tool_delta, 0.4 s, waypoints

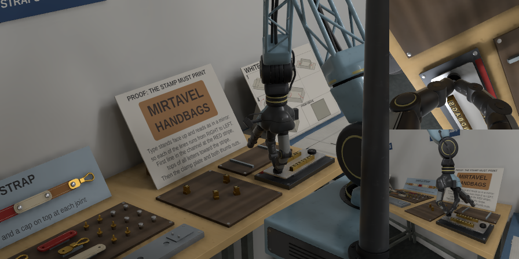R 191 755 1715, 0 100 0, -32 0 95, 0, tips 0 -11 176, 30 126 155, 0 10 179, -30 126 155. Base. Camera 809, -2 35 94, 100 6 0

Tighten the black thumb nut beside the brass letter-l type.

R500500508500500582502t500495498i500500500m500500499r500500500 B500500500
